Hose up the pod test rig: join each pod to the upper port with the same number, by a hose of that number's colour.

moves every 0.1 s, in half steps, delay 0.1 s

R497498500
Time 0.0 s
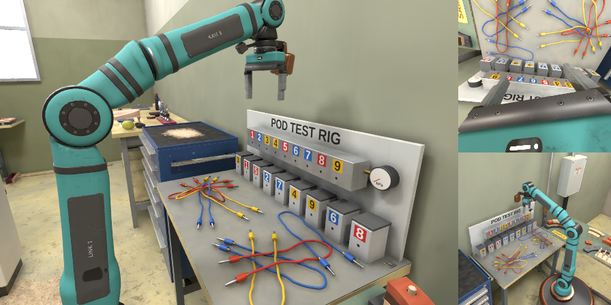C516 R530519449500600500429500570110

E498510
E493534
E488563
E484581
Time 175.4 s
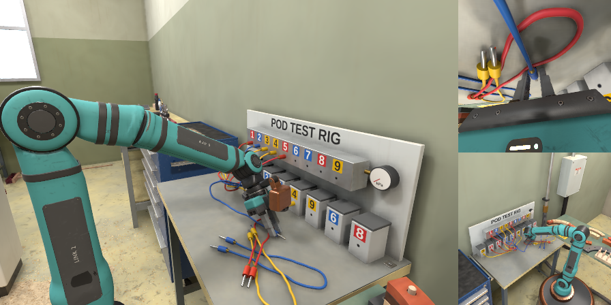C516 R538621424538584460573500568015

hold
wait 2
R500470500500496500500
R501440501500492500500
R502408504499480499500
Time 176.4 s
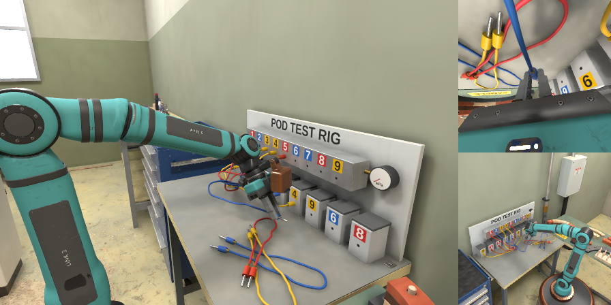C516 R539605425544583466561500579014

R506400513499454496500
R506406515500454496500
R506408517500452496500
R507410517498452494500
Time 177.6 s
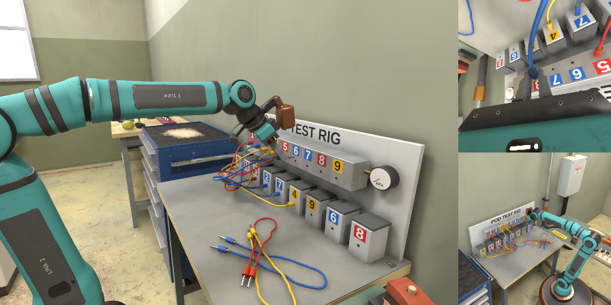C516 R545562438560579510484500599014

R550570542501460496500
R547562532501470496500
R542546524
R528528516
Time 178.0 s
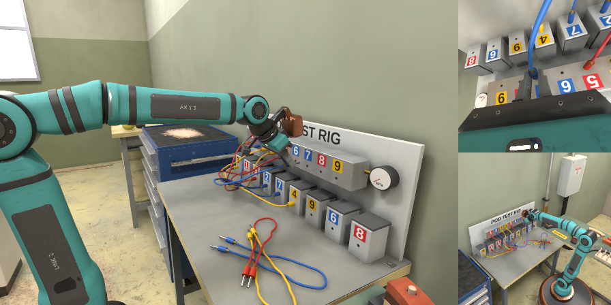C516 R553571445558578522464500593014

hold
R502500501500498500500
hold
hold
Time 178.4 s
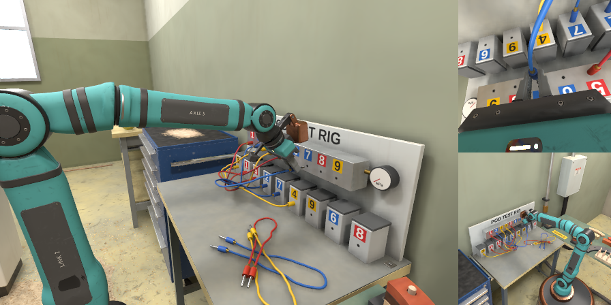C516 R557576448558578526459500591014

R498498499
R502498501501500498500
R509498504501498498500
R515498507
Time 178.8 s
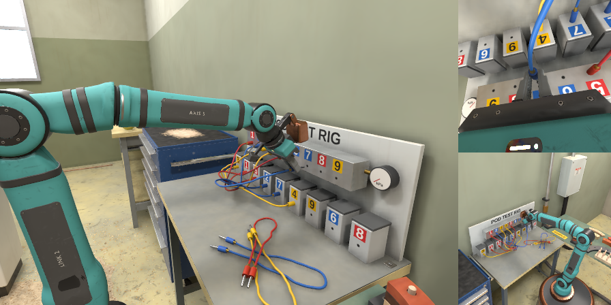C516 R558576448558578526459500591014

R518498508501498498500
R520498509
R522496510502500496500
R525496512
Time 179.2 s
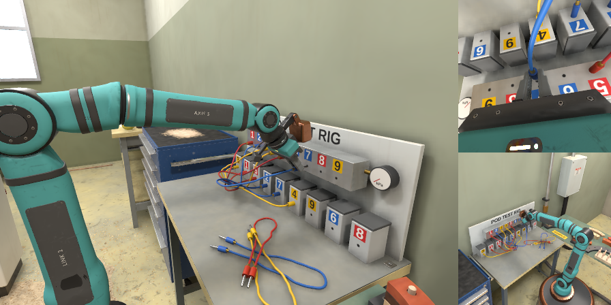C516 R560576449558577527458500591014

R526498514502500496500
R523498513
hold
R513498506
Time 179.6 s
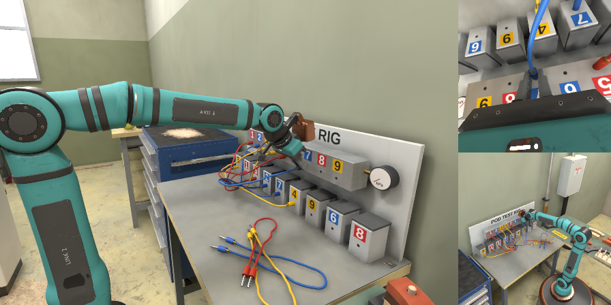C516 R564576451558577527458500591014

R509498504
hold
hold
R504498502501498498510
R498498499500500500506
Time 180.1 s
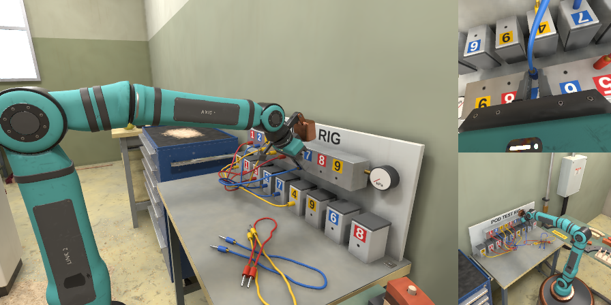C516 R565576451558577527458500591014

R495498497
R485496493
R484494492
R487496494503500499500
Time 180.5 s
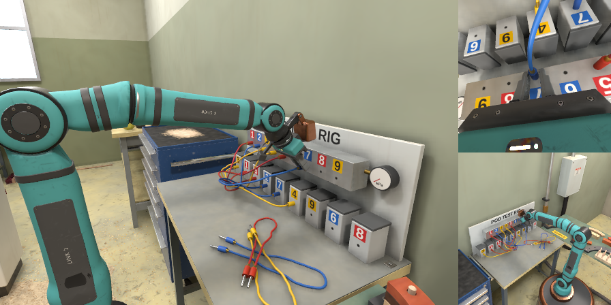C516 R564576451558577526458500591020

hold
R495498497
hold
R496498498498500499480
